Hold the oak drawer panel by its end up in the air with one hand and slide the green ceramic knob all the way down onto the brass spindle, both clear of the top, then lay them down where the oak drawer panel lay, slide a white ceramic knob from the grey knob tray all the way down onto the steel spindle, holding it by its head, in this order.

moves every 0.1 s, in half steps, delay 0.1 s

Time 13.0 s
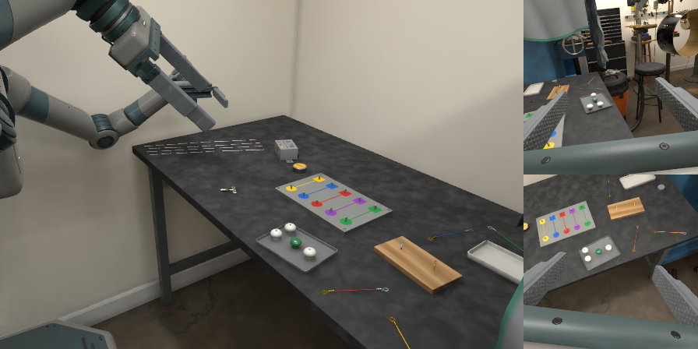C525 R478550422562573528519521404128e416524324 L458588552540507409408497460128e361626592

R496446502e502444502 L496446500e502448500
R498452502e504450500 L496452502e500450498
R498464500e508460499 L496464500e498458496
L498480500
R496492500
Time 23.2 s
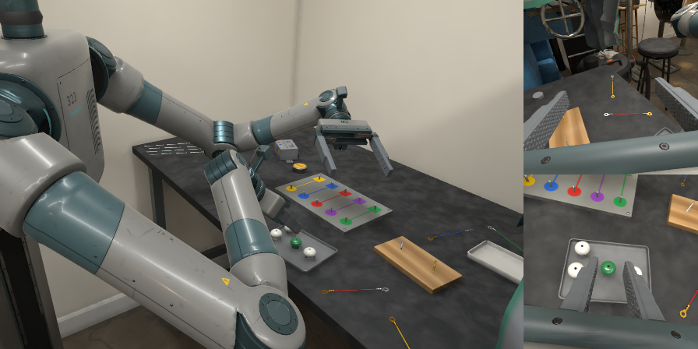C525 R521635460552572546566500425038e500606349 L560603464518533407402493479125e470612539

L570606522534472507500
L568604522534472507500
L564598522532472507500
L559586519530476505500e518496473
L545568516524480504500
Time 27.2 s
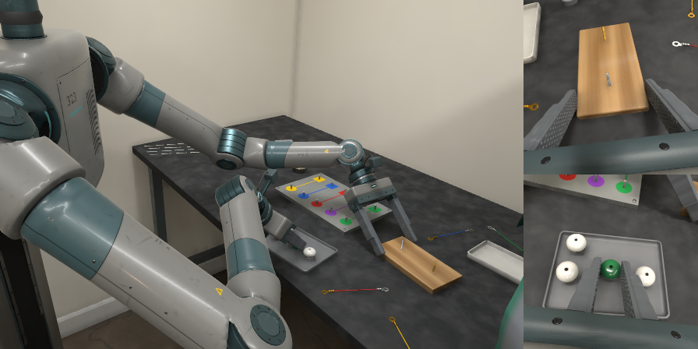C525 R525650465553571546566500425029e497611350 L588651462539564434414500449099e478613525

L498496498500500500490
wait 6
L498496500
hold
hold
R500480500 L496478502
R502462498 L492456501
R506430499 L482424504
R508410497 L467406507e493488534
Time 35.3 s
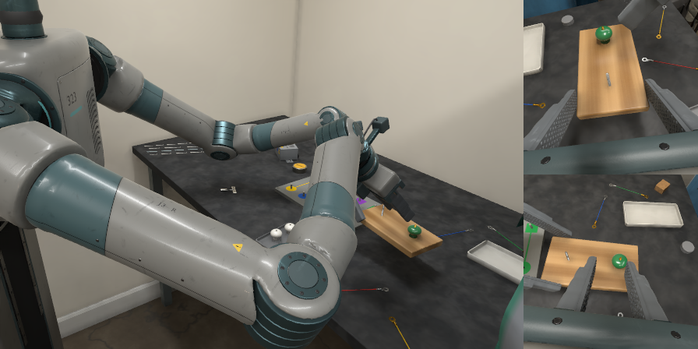C525 R575613445562571532546500411043e509585344 L575630466539565434414500449099e472612538

R370542519500508502500 L570544480498498498500
R370544519500508502500 L552568484
R372548519500508500500 L527582492
R376556519500508500497 L508580497
R386566516500508500500e477558536 L500564500
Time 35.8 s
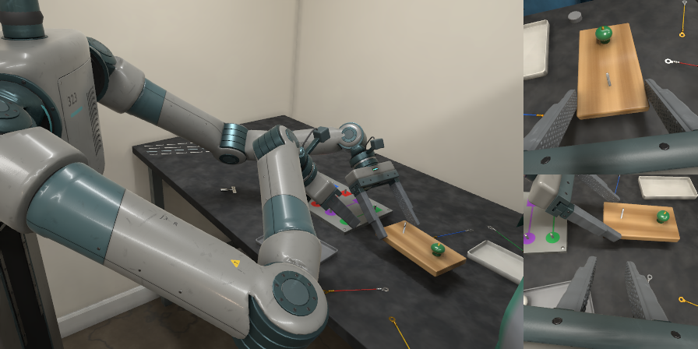C525 R549622449564571529541500409043e506595347 L587641462539564434414500449099e479610528

R400566515500506502500e489532531 L498544500
R425556510e496514522 L498522498
R447542507500502502500e503500516 L498510500500500500525
R472526502e501496508
R486510501500502500500e504494504
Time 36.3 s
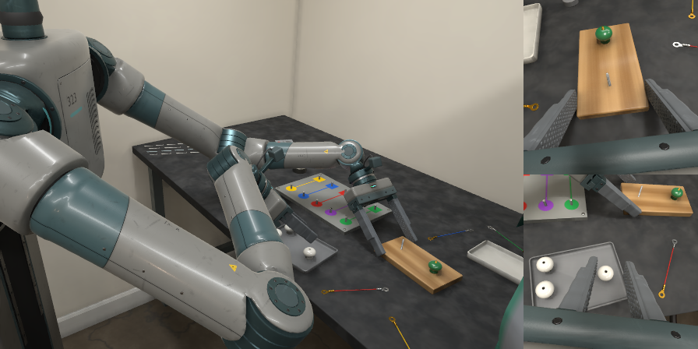C525 R529635452565572526537500407040e503602353 L588651462540564434414500449111e478613525

hold
hold
hold
hold
R508514503 L494482503
R516532505 L491464509
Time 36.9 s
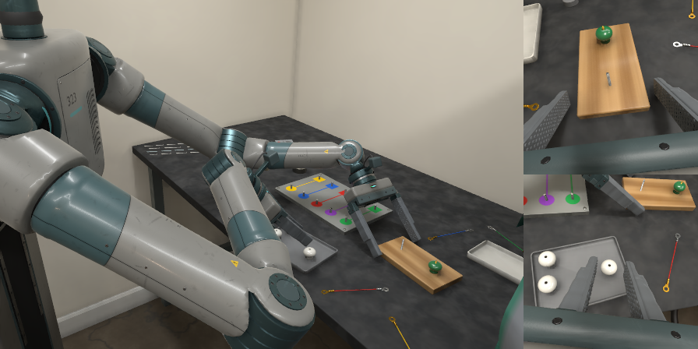C525 R527636452565572525536500407040e504602354 L588651463540564434414500449124e478613525

R523552508 L486436517
R525560508e492512495 L482420527e499482530
R521554508e502496498 L476416548500496500500
R516542505e510482499 L470428572500492500500
R508524503 L466450595500488500500
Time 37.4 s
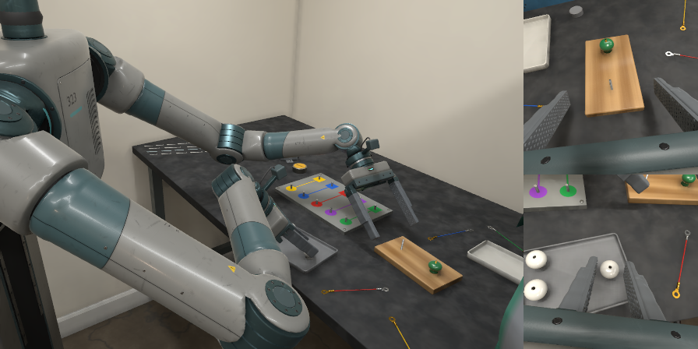C525 R532646454565572525536500407040e502604354 L585639467540564434415500448124e476611532

R502510500500500500461 L464470609500486500500
L464484617500484500500
L464488617500484500500
L464490611500486500500
L469490600500486500500
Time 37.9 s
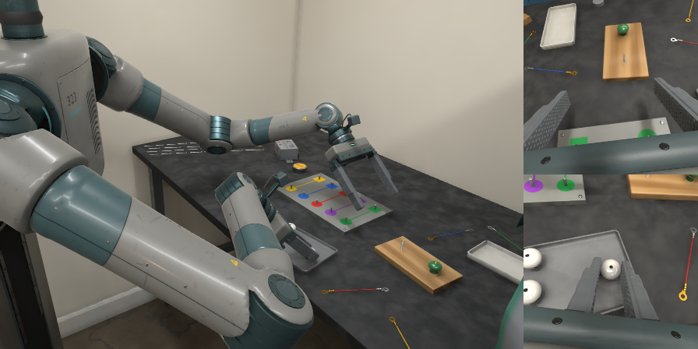C525 R533650454565572525536500407029e503602354 L578632490547564439421501439124e466611548

L475492576500490500500
L481494553500492500500e476502520
L490496527
hold
L498496502
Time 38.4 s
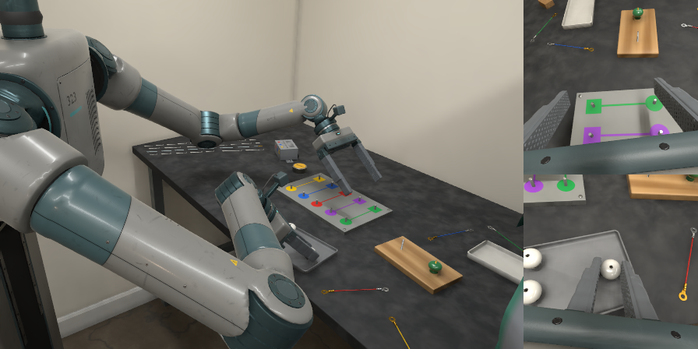C525 R533650454565572525536500407029e503602354 L574631507552564443426501433124e457610557

hold
hold
R502480500 L498498498
R506460501
R520430502500498500500
R536412503e530440503
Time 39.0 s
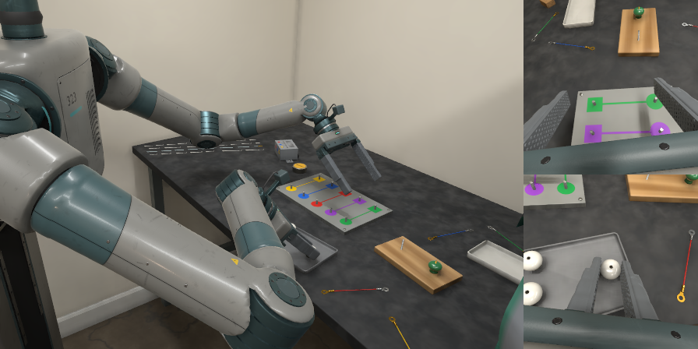C525 R534647454565572525536500407029e504601354 L573631507552564443426501433124e457610557

R562408507500498500500e534430501
R585418511500496500500e530432501
R605438515500494500500e524440498
R619456516500494500500e518452500
R625470515502492500500e516458505
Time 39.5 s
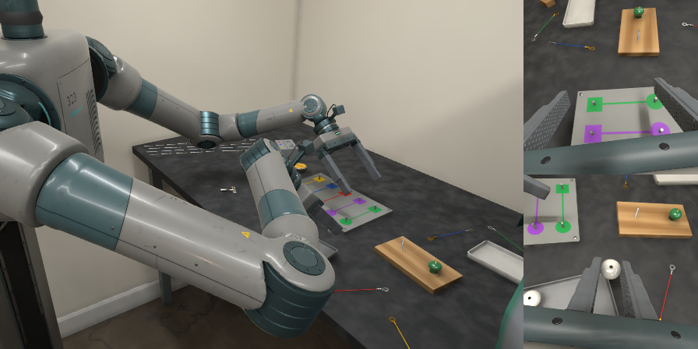C525 R548631456564572526538500408029e510588354 L574631507552564443426501433124e457610557

R625476515502492498500e513464511
R627476515502492498500
R625478517502492498500
R617490516
R601506513500496498500
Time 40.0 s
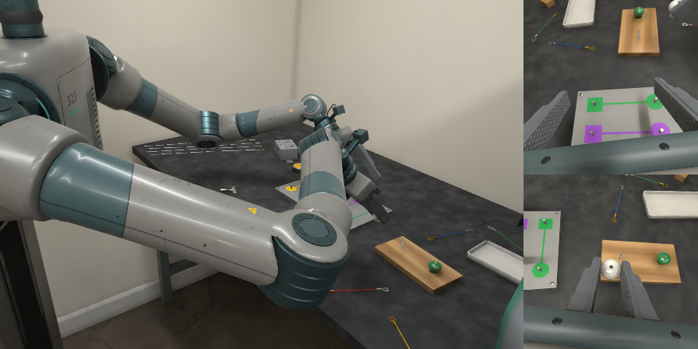C525 R575625460562572530543500410029e514579357 L574631507552564443426501433124e457610557

R574522508500496498500
R546528504
R520524500
hold
hold
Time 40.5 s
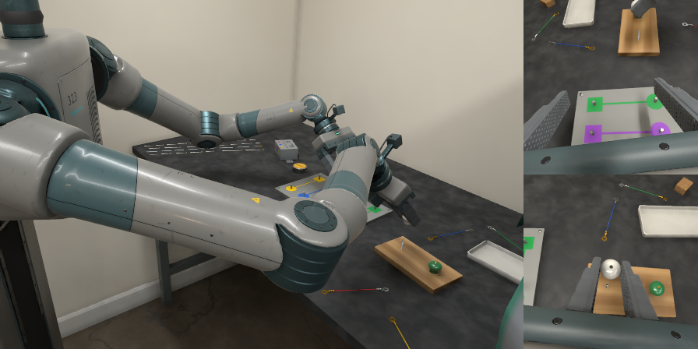C525 R591629462562572532545500411029e514579363 L574631507552564443426501433124e457610557

hold
hold
hold
R496510498
R492522495
R491534493
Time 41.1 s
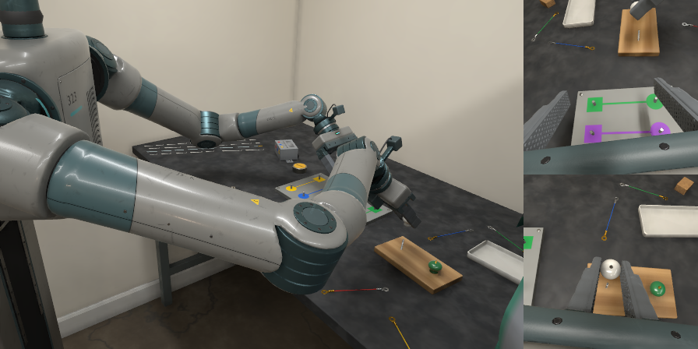C525 R591630462562572532546500411029e514580363 L574631507552564443426501433124e457610557

R493538493
R494538495e494518501
R496530498
R498520498
R498510498
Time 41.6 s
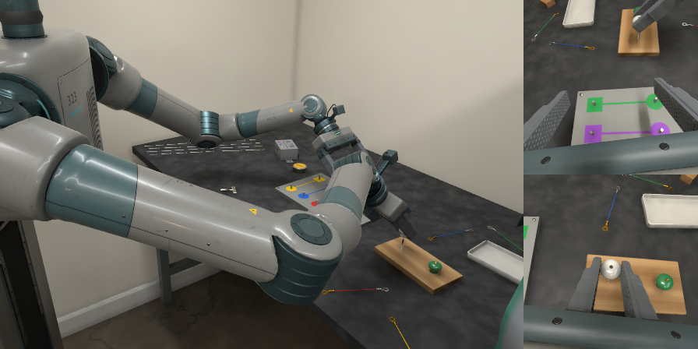C525 R590638461562572532545500411029e513584363 L574631507552564443426501433124e457610557

R498504500
R496500500
R496500498
hold
hold
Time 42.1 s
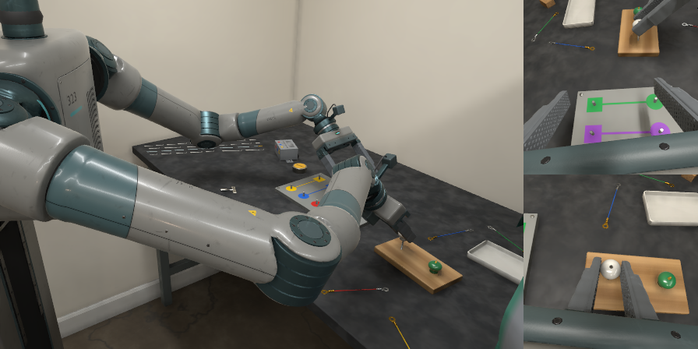C525 R590639461562572532545500411029e512585363 L574631507552564443426501433124e457610557

R498500498
R500500498
hold
R498500500
R498502498
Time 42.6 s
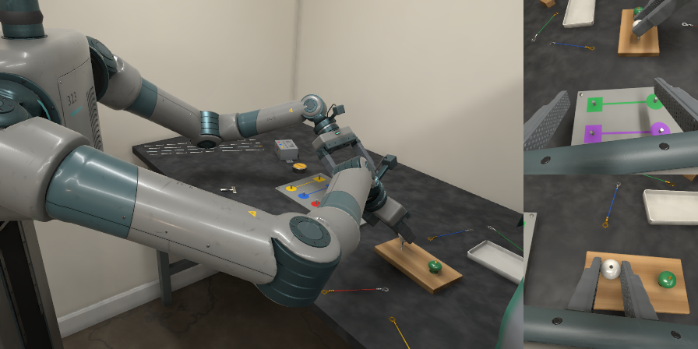C525 R590640461562572532546500411029e512585363 L574631507552564443426501433124e457610557

hold
hold
hold
hold
R496508498
R496518498
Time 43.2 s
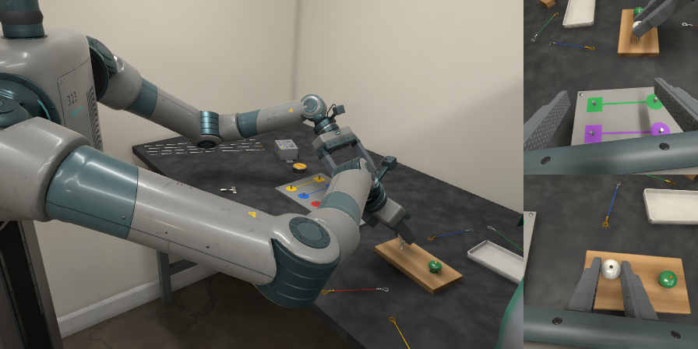C525 R590641461562572532546500411029e512585363 L574631507552564443426501433124e457610557

R496528498
R498526498
R498522498
R498516498
hold
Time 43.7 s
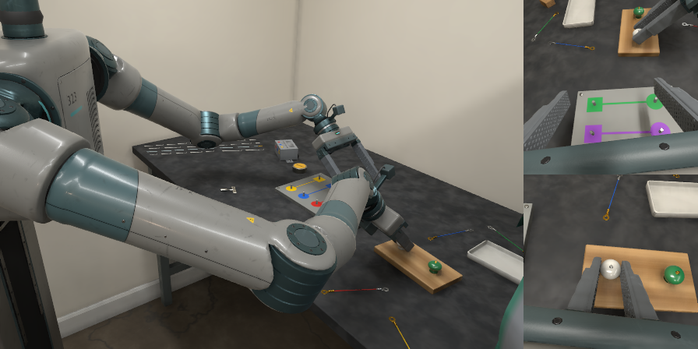C525 R590646461562572532546500411029e511588363 L574631507552564443426501433124e457610557

R498502498500500500513
R498500498500500500500
hold
hold
hold
hold
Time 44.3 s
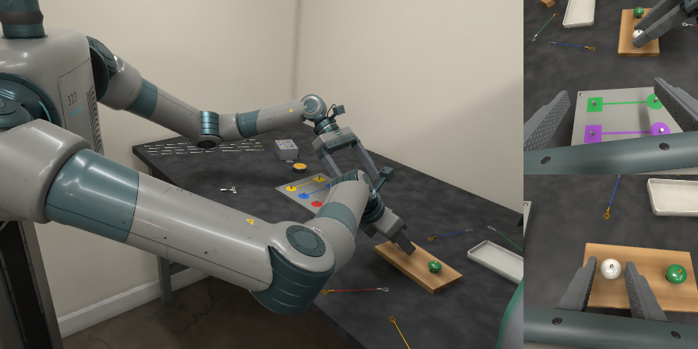C525 R590647461562572532546500411042e511589364 L574631507552564443426501433124e457610557

hold
R494484495
R489468493500500500505
R481446490
R473432486500500500515
R466418481e511460469
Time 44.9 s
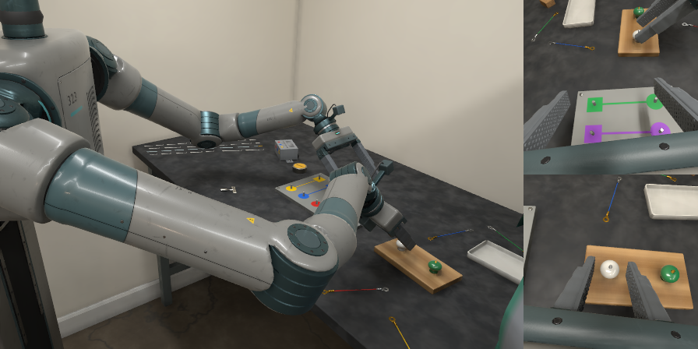C525 R588641460562572532546500411060e511587362 L574631507552564443426501433124e457610557

R462410477500500500513e511454463
R460410478e511454467
R462422479500500500505e508460473
R469440483
R479456486
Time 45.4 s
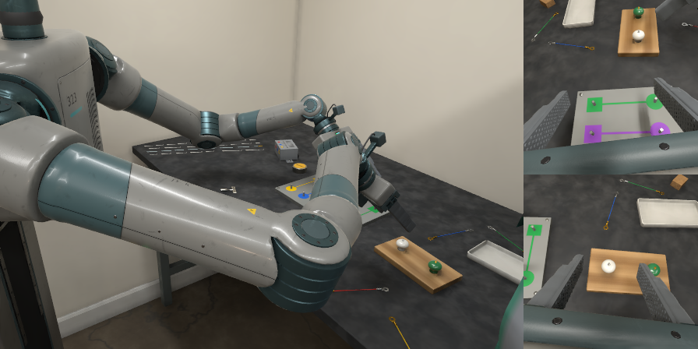C525 R580624456562571532546500411080e513579354 L573631507552564443426501433124e457610557

R487476493
hold
hold
hold
hold
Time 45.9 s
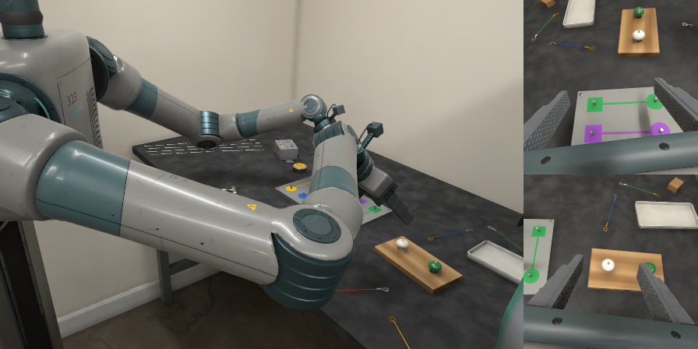C525 R579620455562572532546500411080e514576352 L574631507552564443426501433124e457610557

hold
hold
hold
hold
hold
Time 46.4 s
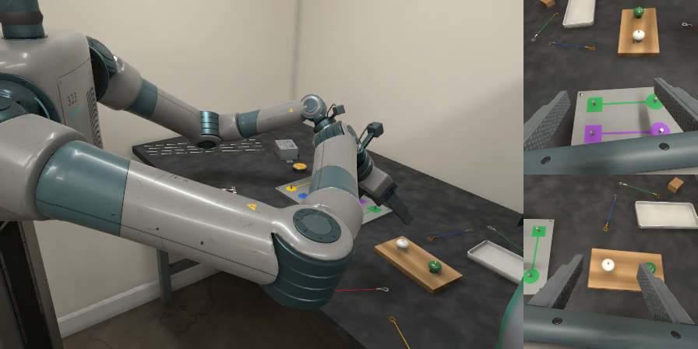C525 R579620455562572532546500411080e514576352 L574631507552564443426501433124e457610557

done
